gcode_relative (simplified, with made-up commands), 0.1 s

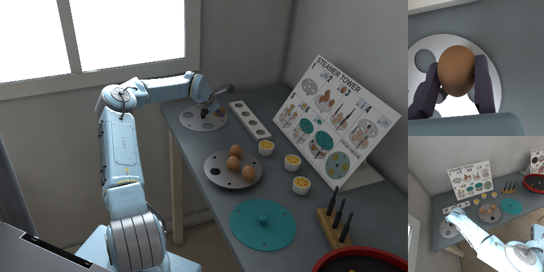R 765 82 57, 49 -37 -79, -66 -75 -6, 40. Base. Camera -368 -338 862, 73 31 -60, 41 -91 2

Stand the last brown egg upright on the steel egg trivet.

G91 G1 X-17.5 Y-5.8 Z0.5 A2.3 B2.2 C-2.7 S37.0
